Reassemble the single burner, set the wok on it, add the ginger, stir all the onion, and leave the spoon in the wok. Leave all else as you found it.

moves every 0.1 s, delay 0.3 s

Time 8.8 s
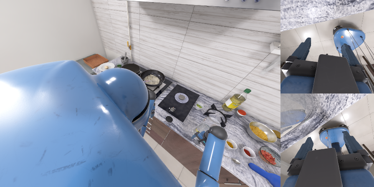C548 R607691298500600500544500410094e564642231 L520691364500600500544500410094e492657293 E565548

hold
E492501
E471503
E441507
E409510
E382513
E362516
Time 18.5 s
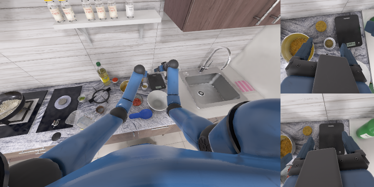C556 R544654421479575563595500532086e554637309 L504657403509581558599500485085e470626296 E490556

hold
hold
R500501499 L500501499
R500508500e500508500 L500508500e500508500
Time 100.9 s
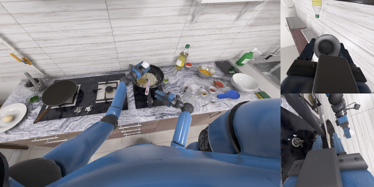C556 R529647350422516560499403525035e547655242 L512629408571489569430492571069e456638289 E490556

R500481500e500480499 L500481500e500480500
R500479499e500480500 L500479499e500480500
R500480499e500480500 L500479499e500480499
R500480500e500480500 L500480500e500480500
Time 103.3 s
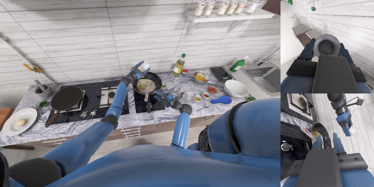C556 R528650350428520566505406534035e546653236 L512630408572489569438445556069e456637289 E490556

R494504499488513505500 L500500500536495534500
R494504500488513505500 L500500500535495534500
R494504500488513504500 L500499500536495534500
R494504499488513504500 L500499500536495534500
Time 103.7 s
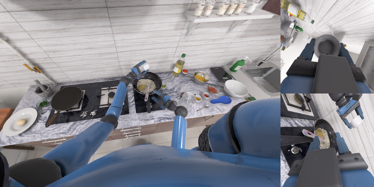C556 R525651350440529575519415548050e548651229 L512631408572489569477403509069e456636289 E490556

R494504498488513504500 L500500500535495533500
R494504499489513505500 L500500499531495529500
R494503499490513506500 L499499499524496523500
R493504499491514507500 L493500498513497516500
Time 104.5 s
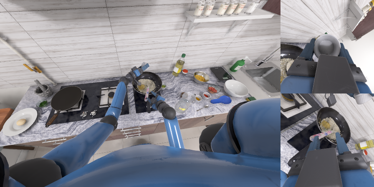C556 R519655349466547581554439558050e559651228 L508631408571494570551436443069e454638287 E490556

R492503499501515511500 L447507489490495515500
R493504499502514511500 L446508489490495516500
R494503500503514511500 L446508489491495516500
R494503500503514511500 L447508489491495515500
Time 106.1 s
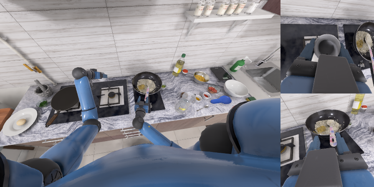C556 R506662348519528594598494482050e561655248 L415644386511578562599492492069e430639284 E490556

L496500499
hold
hold
R500500499
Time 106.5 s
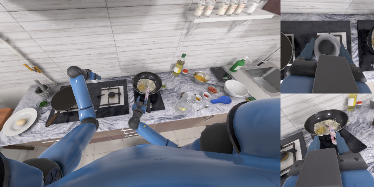C556 R505662348524527593597500475050e559655250 L407645384503581558600500495069e428638285 E490556

hold
hold
L500500501
hold
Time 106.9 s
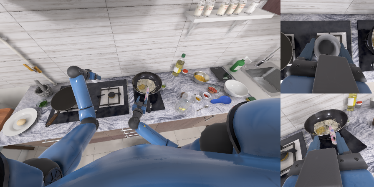C556 R505662348524527593597500475050e559655250 L407645384503581558600500494069e428638285 E490556

hold
hold
hold
hold
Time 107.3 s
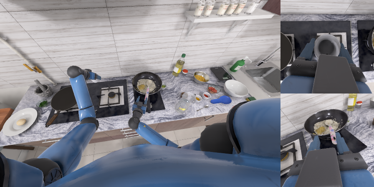C556 R505662348524527593597500475050e559655250 L407645385503581558600500494069e428638286 E490556

hold
hold
hold
hold
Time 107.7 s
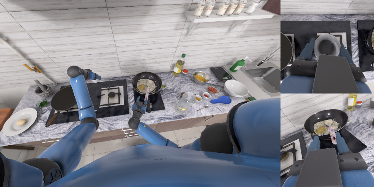C556 R505662348524527593597500475050e559655250 L407645385503581558600500494069e428638286 E490556

hold
hold
hold
hold
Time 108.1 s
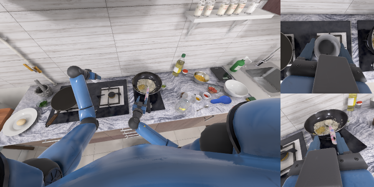C556 R505662348524527593597500475050e559655250 L407645385503581558600500494069e428638286 E490556

hold
hold
hold
hold
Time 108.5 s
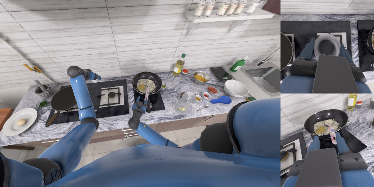C556 R505662348524527593597500475050e559655250 L407645385503581558600500494069e428638286 E490556

hold
hold
hold
hold
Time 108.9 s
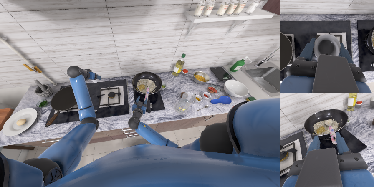C556 R505662348524527593597500475050e559655250 L407645385503581558600500494069e428638286 E490556

hold
hold
hold
hold
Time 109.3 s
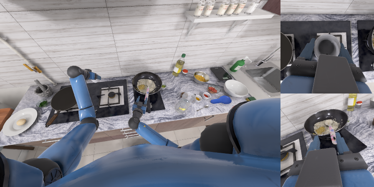C556 R505662348524527593597500475050e559655250 L407645385503581558600500494069e428638286 E490556

R506501499500498500500
R512503500500496500500
R516507504500495500500
R517511507500495500500
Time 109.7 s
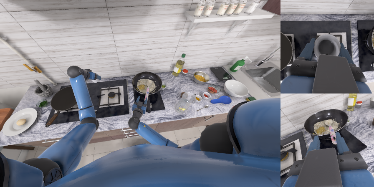C556 R507663348522528594597500477050e560655249 L407645385503581558600500494069e429638285 E490556

R512513510500496500500
R506513513
R502513515
R502513515
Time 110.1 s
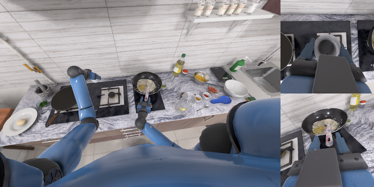C556 R512667351516528595599500483050e564654244 L407645385503581558600500494069e428638286 E490556

R502511513
R502509510
hold
R501501501
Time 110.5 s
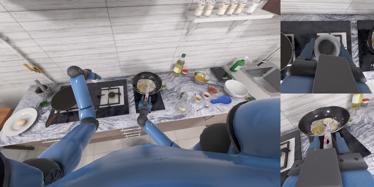C556 R514673357516528595599500484050e562654245 L407645385503581558600500494069e429638285 E490556

hold
R500499500500500500461
hold
hold
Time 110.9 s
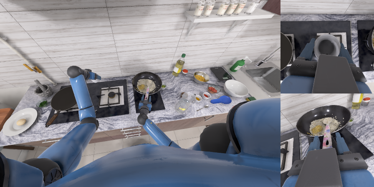C556 R514674359516528595599500484050e561654246 L407645385503581558600500494069e428638286 E490556

R500500499
hold
hold
hold
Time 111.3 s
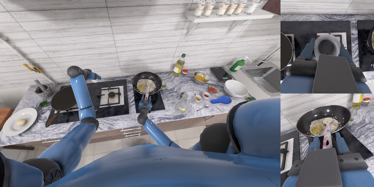C556 R514674359516528595599500484028e561654246 L407645385503581558600500494069e428638285 E490556

hold
hold
hold
hold
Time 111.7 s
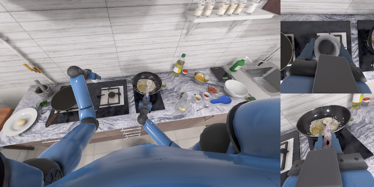C556 R514674359516528595599500484025e561654246 L407645385503581558600500494069e428638286 E490556

hold
hold
hold
hold
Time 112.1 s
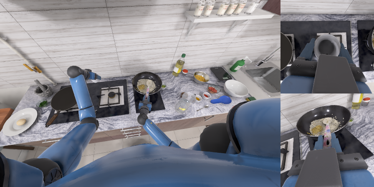C556 R514674359516528595599500484025e561654246 L407645385503581558600500494069e428638286 E490556

hold
hold
hold
hold
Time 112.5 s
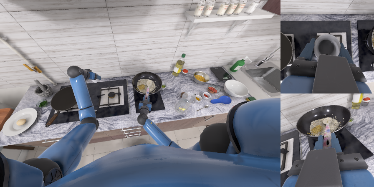C556 R514674359516528595599500484025e561654246 L407645385503581558600500494069e428638286 E490556

hold
hold
hold
R501493496497500500500
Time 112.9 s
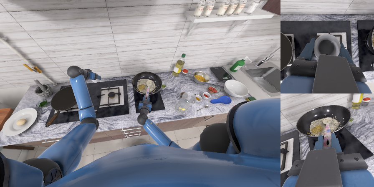C556 R514674359516528595599500484025e561654246 L407645385503581558600500494069e428638286 E490556

R503486492493500501500
R503479490490499502500
R503474488487499502500
R502471490485500503500
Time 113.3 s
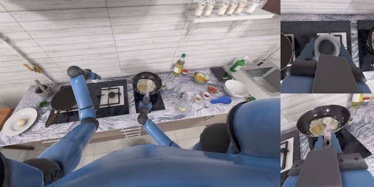C556 R515671357515533593599500484025e562654245 L407645385503581558600500494069e428638285 E490556

R500470494484500503500
R497470500484498502500
R495473504484497502500
R493482506489497502500
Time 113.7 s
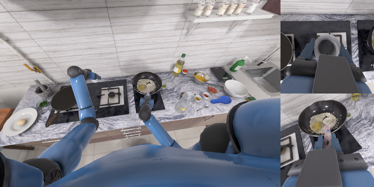C556 R515658353513553584599500485025e558655248 L407645385503581558600500494069e428638286 E490556

R492491506494497501500
R492496502497497501500
R493499499498497501500
R493501501499497500500
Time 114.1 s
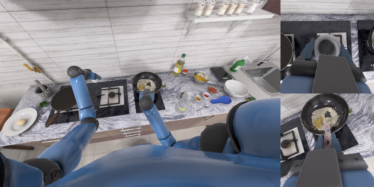C556 R512650355508566574599499490025e549655258 L407645385503581558600500494069e428638285 E490556

R493501506500497500500
R495502511500498501500
R499504515501499501500
R505504514502501500500
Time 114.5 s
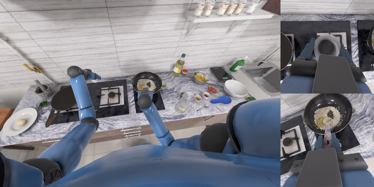C556 R509650356506566575600499493025e547655261 L407645385503581558600500494069e428638286 E490556

R511504510501503500500
R515502505500504500500
R516500498499505500500
R514497490498505500500
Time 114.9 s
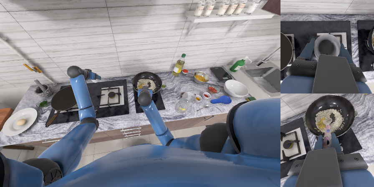C556 R512651362506564576600500491025e547655261 L407645385503581558600500494069e428638285 E490556

R510496483497504500500
R503496478497502500500
R497496475497500500500
R489497478497497500500
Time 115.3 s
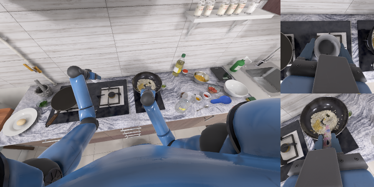C556 R517650357511566574599500485025e549655259 L407645385503581558600500494069e428638285 E490556

R483498484498495500500
R479499494499494501500
R478500506499493501500
R482502518500494500500
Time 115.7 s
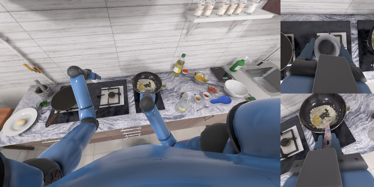C556 R512649349508568573599499490025e550655257 L407645385503581558600500494069e428638286 E490556

R488503527501495500500
R498506531503498501500
R507508530504501501500
R517508524504504500500
